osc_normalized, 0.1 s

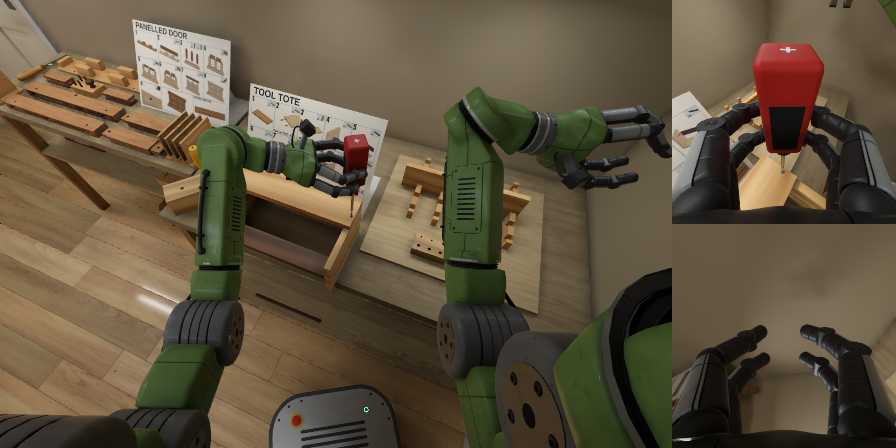R 377 -503 1237, -27 -95 -13, 3 13 -99, 36, tips 19 -26 147, 18 26 146, -18 26 147, -18 -26 147. L 537 -108 1096, 0 -94 -34, -100 0 1, 35, tips 19 25 146, 18 -25 145, -18 -25 145, -18 26 146. Base. Camera 104 -10 1560, 55 -7 -83, -13 -99 0

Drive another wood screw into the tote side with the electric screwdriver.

[0.000, 0.000, 0.000, 0.000, 0.000, 0.000, 0.43, 0.000, 0.000, 0.000, 0.000, 0.000, 0.000, 0.000, 0.000, 0.000, 0.000, 0.000, 0.000, -0.003, 0.001, 0.011, 0.000, 0.000, 0.000, 0.69, 0.000, 0.000, 0.000, 0.000, 0.000, 0.000, 0.000, 0.000, 0.000, 0.000, 0.000, 0.000, 0.000, 0.000, 0.000]
